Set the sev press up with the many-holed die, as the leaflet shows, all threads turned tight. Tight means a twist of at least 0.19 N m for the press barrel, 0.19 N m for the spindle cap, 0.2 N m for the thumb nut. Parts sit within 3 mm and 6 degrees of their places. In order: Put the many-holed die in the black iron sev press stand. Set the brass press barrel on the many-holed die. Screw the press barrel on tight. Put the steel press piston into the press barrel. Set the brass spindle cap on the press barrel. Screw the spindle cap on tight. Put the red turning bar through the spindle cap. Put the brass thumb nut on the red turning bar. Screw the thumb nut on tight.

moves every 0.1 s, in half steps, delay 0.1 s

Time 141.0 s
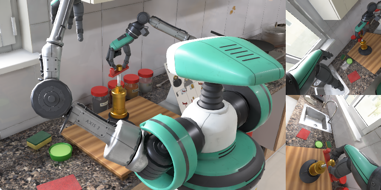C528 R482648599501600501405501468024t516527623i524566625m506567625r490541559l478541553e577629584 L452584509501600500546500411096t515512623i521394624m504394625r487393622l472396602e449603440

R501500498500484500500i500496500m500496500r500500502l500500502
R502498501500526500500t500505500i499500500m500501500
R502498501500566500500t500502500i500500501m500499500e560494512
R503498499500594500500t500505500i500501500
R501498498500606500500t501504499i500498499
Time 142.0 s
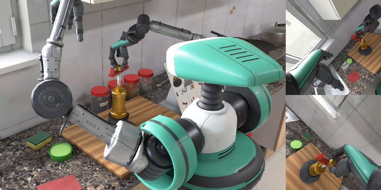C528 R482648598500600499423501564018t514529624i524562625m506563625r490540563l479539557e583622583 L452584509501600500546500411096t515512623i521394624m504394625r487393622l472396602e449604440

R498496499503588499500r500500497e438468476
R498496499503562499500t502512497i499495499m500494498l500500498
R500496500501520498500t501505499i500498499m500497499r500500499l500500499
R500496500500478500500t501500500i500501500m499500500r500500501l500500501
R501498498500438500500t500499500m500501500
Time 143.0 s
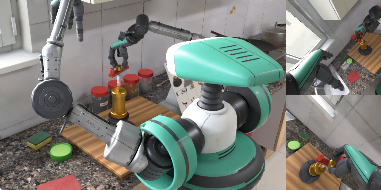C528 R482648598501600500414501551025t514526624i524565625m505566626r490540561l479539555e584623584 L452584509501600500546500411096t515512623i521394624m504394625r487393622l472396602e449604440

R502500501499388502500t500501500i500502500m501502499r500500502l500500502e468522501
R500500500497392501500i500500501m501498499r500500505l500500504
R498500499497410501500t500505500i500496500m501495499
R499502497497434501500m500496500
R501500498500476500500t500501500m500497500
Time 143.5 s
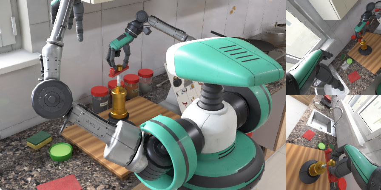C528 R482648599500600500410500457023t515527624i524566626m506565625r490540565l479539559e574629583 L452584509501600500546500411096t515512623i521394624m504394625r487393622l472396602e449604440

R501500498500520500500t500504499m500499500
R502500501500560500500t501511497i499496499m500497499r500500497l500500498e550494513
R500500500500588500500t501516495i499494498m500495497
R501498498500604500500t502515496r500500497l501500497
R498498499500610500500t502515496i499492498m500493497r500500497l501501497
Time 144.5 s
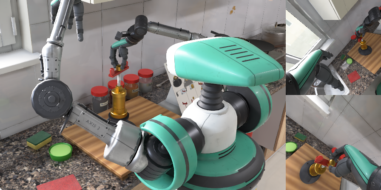C528 R482648599500600499435500576018t513530624i524562625m506564625r490540560l479540554e581620582 L452584509501600500546500411096t515512623i521394624m504394625r487393622l472396602e449604440

R498496499501570498500
R500496500501540498500
R500498500501516498500t504515496m500493498r499501499l500501498
hold
hold
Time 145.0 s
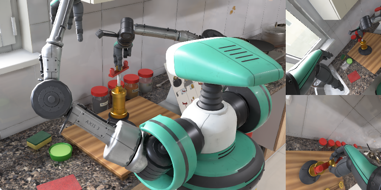C528 R482648599499600500483500599018t514529624i524561625m506563625r490541557l479541552e570615579 L452584509501600500546500411096t515512623i521394624m504394625r487393622l472396602e449604440

Rr500502499
hold
hold
R498496499
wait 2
R498496499500504500500t503511497i499495498m500495498
R498496499500502500500t501503499i500499499m500499499
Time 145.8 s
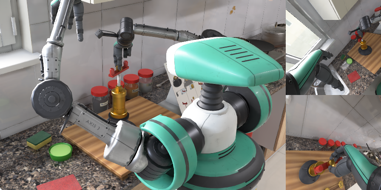C528 R482648599500600500483500599018t514529624i524562625m506563625r490543556l478542551e570615578 L452584509501600500546500411096t515512623i521394624m504394625r487393622l472396602e449604440

R499496497500482500500t500499500i500501500m500501500
R499496497500456500500t500499500i500501500m500501500
R501498498500426500500t500498500i500502500m500502500e556512519
R503500499497404501500t500498500i500503500m500502500
R503498499497392501500t500497500m500503500
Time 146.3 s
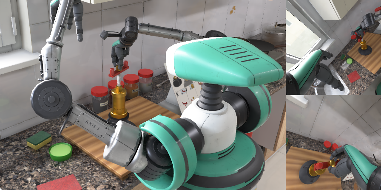C528 R481648598501600500455500589022t514527624i524563625m506565625r490543556l478542551e576617581 L452584509501600500546500411096t515512623i521394624m504394625r487393622l472396602e449604440

R502500501499386502500t500498500
R502502501499384502500t500499500i500503500r500499501l500499501
R502502501499386502500r500499502e490528506
R500500500499390502500t501500500r500498506l500499504
R500500500499396502500t501502500i500498500m501498500r500498509l501498508
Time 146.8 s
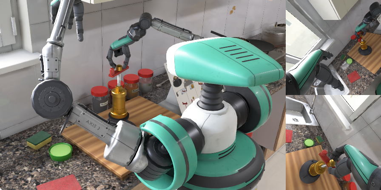C528 R482648598501600500400501507028t514525624i524568625m506568625r490542557l478541551e583626584 L452584509501600500546500411096t515512623i521394624m504394625r487393622l472396602e449604440

R500502500497414501500t501505500i500495500m501495500
R501502498497442501500
R501500498500486500500t500499500i500498500m500498500l500500502
R500500500501526498500t500504499i499500500m499499499
R500498500501566498500t501510497i499497499m499497498r500500497l500501498e558492511
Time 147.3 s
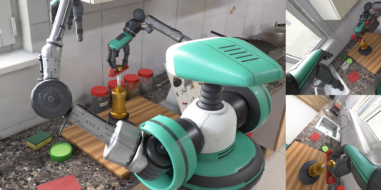C528 R482647598500600500415500448022t515527624i524564625m507564625r490540566l479539559e572629583 L452584509501600500546500411096t515512623i521394624m504394625r487393622l472396602e449604440

R500498500500592500500t501516496i499495498m499494497l501500497
R501498498500606500500r500500497l501501497
R499498497502610501500i499494498m500494498r500500497l501501498e538470498
R496498498502614501500i499493498m500493498r500500497l501500498
R496498498500616500500l500500498
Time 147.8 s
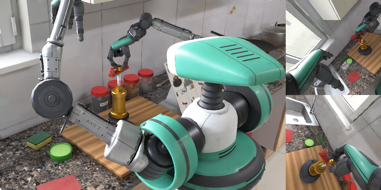C528 R482648599501600500404501526018t514530624i524563625m506563624r490540562l479540556e585624584 L452584509501600500546500411096t515512623i521394624m504394625r487393622l472396602e449604440

R496496498500614500500t503513497r500500497l500500498e454454480
R498498499502608501500
R498498499503588499500t504514496r500501497l500501498
R498496499501562498500t503512497i499495499m500494498
R498498499501520498500t501505499i500498499m500498499r500500499
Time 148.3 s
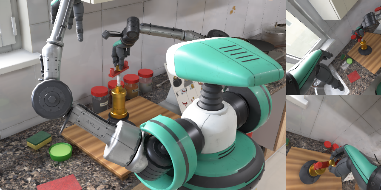C528 R482648599499600500468500595018t514530624i524562625m506563625r490540558l479540553e574615580 L452584509501600500546500411096t515512623i521394624m504394625r487393622l472396602e449604440

R498498499501478498500t500499500i500500499m500500499r500499502l500499501
R500498500499438497500t500499500i500501500m500501500
R499498497498410499500t500498500i500502500m500502500r500500501e559522521
R501500498500394500500t500498500i500503500m500502500
R503498499500386500500i500502500m500502500
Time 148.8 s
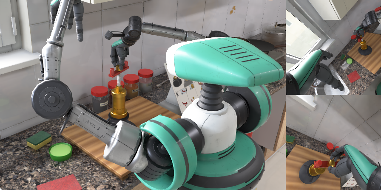C528 R481648598501600500442501582022t514527624i524564625m506565625r490540559l478540554e579618581 L452584509501600500546500411096t515512623i521394624m504394625r487393622l472396602e449604440

R502500501499384502500
R501500503497386501500r500500501e494530506
R501502503497388501500i500501500m500501500r500500503l500500502
R500500500499392502500t501501500i500501500m501500500r500500507l501499506
R501500498499410502500t501505500i500497500m501496500
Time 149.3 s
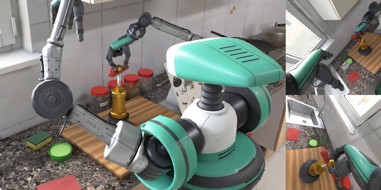C528 R482647599501600501400501491025t514526624i524566625m506567625r491540560l478540554e581626584 L452584509501600500546500411096t515512623i521394624m504394625r487393622l472396602e449604441

R501500498497434501500i500498501
R501500498498476499500t501500500i500497501m500496500l500500501
R499500497500520500500t500501499m499500500
R500500500500560500500t500508498i499499499m500498499r500500499e552492512
R500500500501588498500t501514497i499496498m500495498r500500497l500500498
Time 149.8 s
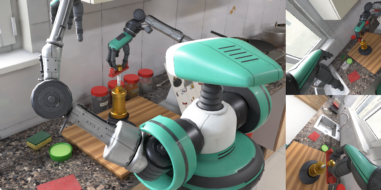C528 R482647598500600500412500452022t515526624i524564626m506564625r491540566l479539559e573629583 L452584509501600500546500411096t515512623i521394624m504394625r487393622l472396602e449604441

R501498498500604500500t502517496i499495498m500494498l501500497
R499498497502610501500m500493497r500500497
R497498496502612501500i499494498r500500497l501501497e515460492
R495498497500616500500i499493498m500492497
R496498498500614500500r499500497l500500498
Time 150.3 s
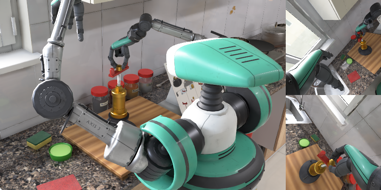C528 R482648599501600500409501542018t514530624i524564625m507564625r491540562l479539556e585622584 L452584509501600500546500411096t515512623i521394624m504394625r487393622l472396602e449604441

R496498498502610501500r499500497l500500498
R496496498503594499500e435466474
R496496498503570499500t504514496i499495499l500500498
R498496499501528498500t502507498i499498499m500497499l501500500
R498498499501486498500t501500500i500501500m500501500r500500501l500500501
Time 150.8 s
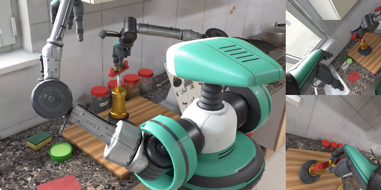C528 R482648599499600500476500597018t513530624i524563625m507563625r490540559l479539553e573614579 L452584509501600500546500411096t515512623i521394624m504394625r487393622l472396602e449604440

R498498499500446500500t500499500
R498498499500414500500t500499500i500502500m500502500
R500498500500396500500t500498500i500502500m500502500e559528521
R502500501500386500500
R503498499500384500500
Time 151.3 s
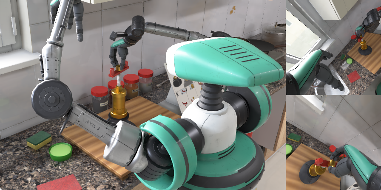C528 R481648598500600500430500571023t514527624i524565625m507566625r490540560l478539554e582618582 L452584509501600500546500411096t515512623i521394624m504394625r487393622l472396602e449604440

R504500502499386502500
R501500503497388501500
R499502502497390501500t500499500i500501500r500500502l500500502
R500502500499406502500t501505500i500497500m500495500r500500507l501500505e439510490
R501502498499430502500
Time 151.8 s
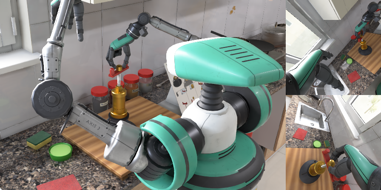C528 R482647599500600500403501475025t514526624i524566625m507567625r490540560l478539554e579628584 L452584509501600500546500411096t515512623i521394624m504394625r487393622l472396602e449604440

R501500498500456500500t501503500
R501500498t501503499i500501500m500499499l500500501
Rt500510498i499499500m500497499r500501498l500500499
Rt501516496i499496499m499495498r500500497l500500497
Rt501517495i499494498m499493497
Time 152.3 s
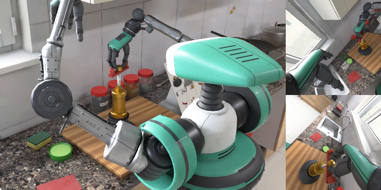C528 R482648599500600500418500443021t515528624i524564625m507564625r490540566l479539559e570628582 L452584509501600500546500411096t515512623i521394624m504394625r487393622l472396602e449604440

R499498497500510500500i499493498m499492497r500500497
R499498497500528500500t500516495m500491497r500500497l501501498
R498498499500556500500t499511497i500497499m500494498l501501498
R498498499500584500500r500500497l501501498e567488511
R498498499500602500500t500513497l500500498
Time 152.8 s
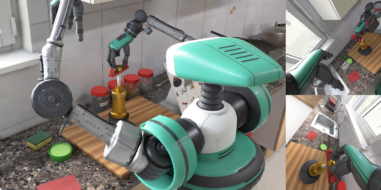C528 R482648598500600500408500462019t515529624i523563625m506564625r490540561l479540555e576628584 L452584509501600500546500411096t515512623i521394624m504394625r487393622l472396602e449604440

R498498499500608500500t501514496i499496499m500493497r500501497l500500498
R498498499500612500500t502516495i499495499m500491497l500500498
R497498501500616500500r500501498l500501498e491454486
R497498501502616501500r500501498
R497498501502612501500
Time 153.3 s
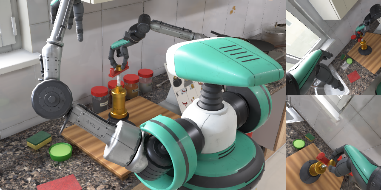C528 R482648598500600499418501557019t514530624i524563625m506564625r490541558l479541552e584620583 L452584509501600500546500411096t515512623i521394624m504394625r487393622l472396602e449604440

R499498502500598500500
R499498502501574498500r499501499
R500498500501538498500t501509498i500497499m500495498r500501500e467484485
R500496500499494497500t500501500i500499500m500499500r500500501
R502498501499454497500t501499500i500501500m500501500r500499500
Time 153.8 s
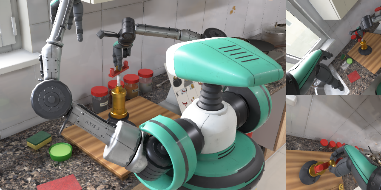C528 R481648599499600501479499598019t513530624i524562625m506564626r490542556l478541551e572613578 L452584509501600500546500411096t515512623i521394624m504394625r487393622l472396602e449604440

R502498501498420499500t500499500i500502500m500502500
R503500499498400499500t500499500i500503500m500503500e563530523
R503500499500388500500t499498500i500504500m500503500
R503500499499384502500i500502500
R502502501497384501500r500500501
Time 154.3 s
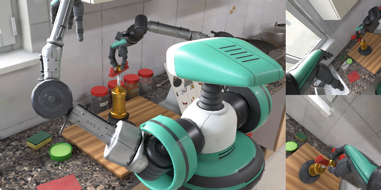C528 R482648598501600500419500558024t514527625i524565625m506567626r490541556l478541551e584619583 L452583509501600500546500411096t515512623i521394624m504394625r487393622l472396602e449604440

R502500501497388501500t501499500i500501501r500500503l501498503
R500500500497390501500r500499504l500498505e454524498
R501502498497402501500t501506500i500497501m500494500r500499509l500498508
R499500497497424501500i500494500
R499502497499458502500t500502499i500498499m500498499r500500505
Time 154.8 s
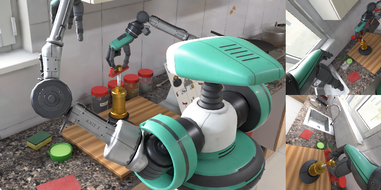C528 R482647598500600500407500462026t515526625i524567626m506567626r490540561l478539556e576627584 L452583509501600500546500411096t515512623i521394624m504394625r487393622l472396602e449603440

R501500498500502500500t500506498i499497498m500499498r500501500l501500500
R500500500501544498500t500513496i499496498m500497497r500500497l501500497e539492507
R500498500500578500500t501517495i499494498m499493497
R500498500500598500500t502512497i500496499m500496499r500500497
R498496499500608500500m500495499r500500497l501500497
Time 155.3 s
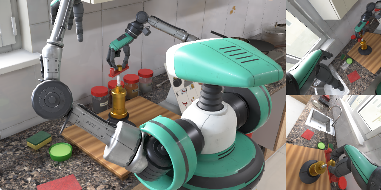C528 R482648598501600500403501475019t514529624i523563624m506564624r490540564l479539557e579627584 L452584509501600500546499411096t515512623i521394624m504394625r487393622l472396602e449604441

R496498498502612501500t503513497i499494499m500494498r500500497
R496498498502614501500t502514496r500500497e495456488
R497498501500616500500r500500497l500500498
R497498501500614500500t502515496i499493498m499493498l500500498
R497498501500602500500r500501498l500501498e435462474
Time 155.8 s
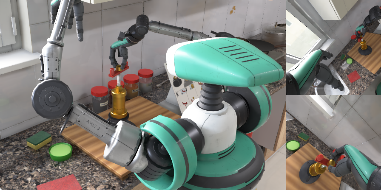C528 R482648598500600499429500570019t515530624i524562625m506564625r491540560l479539554e583618582 L452583509501600500546500411096t515512623i521394624m504394625r487393622l472396602e449604440

R497498501501578498500
R500498500501546498500t502510498i499496499m500496499
R500498500501504498500t501503500i500499500m500499500r500499500l500499501
R500498500501462498500t501500500i500501500m500501500r500499501
R503500499498426499500t500499500i500502500m500502500
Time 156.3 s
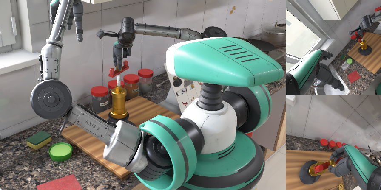C528 R481648599500600500476500597019t514529625i524562625m506564625r491540558l479540552e573612578 L452584509501600500546500411096t515512623i521394624m504394625r487393622l472396602e449604440

R503500499498402499500t500499499i500503500m500503499e563528523
R503500499498390499500t499498499i500503500m500503499
R503500499500384500500m500502500
R502500501499384502500i500503500r500500501l500500501
R502500501497388501500t500499500r500500503l500500503
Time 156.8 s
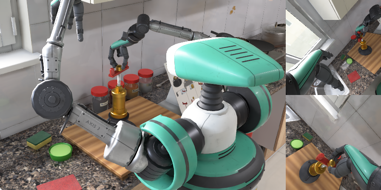C528 R482648598501600501410501543025t514526624i524566625m505568625r491540559l479539553e585621583 L452584509501600500546500411096t515512623i521394624m504394625r487393622l472396602e449604440

R500500500497390501500m501500500r500500503
R499502497497396501500t501502500i500497500m501497500r499501506l500500505e436516493
R499502497497420501500t501504500i500496500m501496500
R501500498499450502500m500495500
R501498498500494500500t500499500i500501500m499500500
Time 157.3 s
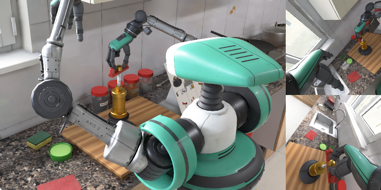C528 R482648598500600500412500453023t515527624i524565625m506566625r490540565l478539558e574627583 L452584509501600500546500411096t515512623i521394624m504394625r487393622l472396602e449604440

R501498498500536500500t500504499i500499500m500499499
R500498500500572500500t500511497i499496499m500497498r500500497l501501498e562492511
R500498500500596500500t501515496i499493498m500494497
R498498499500606500500l501501497
R498498499500610500500t503513497i499494498m500493498r500500497l501500498e531464494
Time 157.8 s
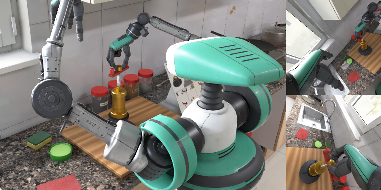C528 R482648599501600500400501490019t514529623i523563625m506564624r490540564l479540558e582625584 L452583509501600500546500411096t515512623i521394624m504394625r487393622l472396602e449603440

R496496498502612501500l500500498
R496496498502612501500r500500497l500500498
R498498499502610501500r500500497l500500498e452456479
R498498499500606500500
R498496499501586498500r500501497l500501498
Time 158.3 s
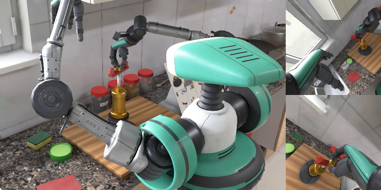C528 R482648599500600499440500580019t514529624i523563625m507563625r490540560l479540554e581616581 L452584509501600500546500411096t515512623i521394624m504394625r487393622l472396602e449604440

R498496499501558498500t502511497i499495499m499495498
R498498499501516498500t501504499i500498499m500498499r500501500l501500500
R500498500501474498500t500499500i500501500m501500500r500499502l500499501e516498504
R500498500501434498500m501501500
R501498498500408500500t500499500i500502500m500502500
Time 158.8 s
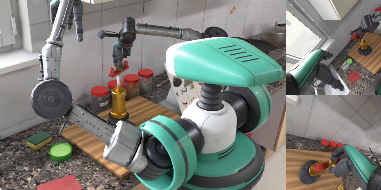C528 R482648599500600500470500595020t514528624i523563624m506564625r490541558l479540553e574612578 L452584509501600500546500411096t515512623i521394624m504394625r487393622l472396602e449604440

R501500498498394499500t500499500i500502500m500502500
R503500499498390499500i500502500e541536517
R502500501499388502500t500499500i500501500
R502500501499388502500
R502500501499390502500i500501500m500501500r500500502l501500502
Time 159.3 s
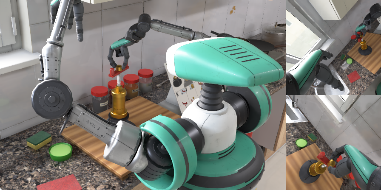C528 R482648598501600500405501531024t514527624i523566625m507567625r490540559l478540554e586621583 L452584509501600500546500411096t515512623i521394624m504394625r487393622l472396602e449604440

R500500500497392501500t501500500i500501501m499499500r500500506l501499506
R501502498497410501500t501504500i500498501m499495500r500500506e437510491
R499502497497434501500l500500504
R501500498500462500500t500501500i500495500
R501500498t500504499i500499499m500499499l500501500
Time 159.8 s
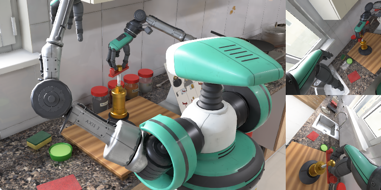C528 R482648598500600500415500448022t516528624i523565626m506564625r490540565l479539559e573626583 L452584509501600500546500411096t515512623i521394624m504394625r487393622l472396602e449604440

Rt499510497i500497498m500498498r500501498l501500498
Rt500516496i499495498m500495497r500500497l501500497
Rt500513497i499496499l501500497
R501498498500514500500t499509498i500497500m500495499r500500497l501500497
R500498500500534500500i500497499r500500497
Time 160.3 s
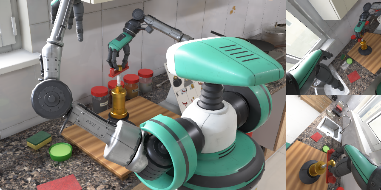C528 R482648598500600500418500443019t516530624i523563625m506564625r490540563l479539557e571627582 L452584509501600500546500411096t515512623i521394624m504394625r487393622l472396602e449604440

R500498500500562500500l500500498
R500498500500588500500m500495498r500500497l500500498e568486509
R500498500500602500500t501510497l500500498
R498498499500608500500t502512497i499496499m500493497r500501497l500501498
R497498501500612500500t502513497i499495499m500492497l500501498e515458490
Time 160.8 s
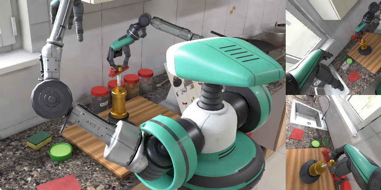C528 R482648598501600500400501502019t514530624i524563624m506565625r490540559l479539554e584624584 L452584509501600500546500411096t515512623i521394624m504394625r487393622l472396602e449604440

R497498501500614500500
R499498502502612501500t502514496i499494499m499491497r499501499l500501499
R499498502502610501500i499494498l500501499e443460476
R499498502500594500500
R500498500501570498500r500501499l500501499
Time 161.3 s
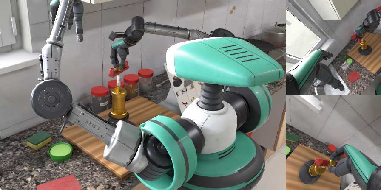C528 R482648598499600500450500587018t515530624i524562625m506564625r490541557l478541552e579614580 L452584509501600500546500411096t515512623i521394624m504394625r487393622l472396602e449604440

Rt501507498i499497499m500496498
R502498501500490500500t500501500i500500501m501500500r500499500l500499500
R502498501498450499500t500499500i500501500m500501500r500499501l500499501
R503498499498418499500t500499500i500502500m500502500e557522521
R503500499500398500500t499499500i500502500m500503500
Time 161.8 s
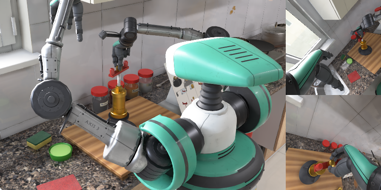C528 R482648599500600500463500593021t516528624i524563625m506565625r490541557l478541551e576613579 L452584509501600500546500411096t515512623i521394624m504394625r487393622l472396602e449604440

R503500499500388500500t499498500i500503500m500503500
R503500499499386502500e532542517
R500500500497388501500
R500500500497388501500i500502500r500500502l501500502
R500502500499390502500r500500504
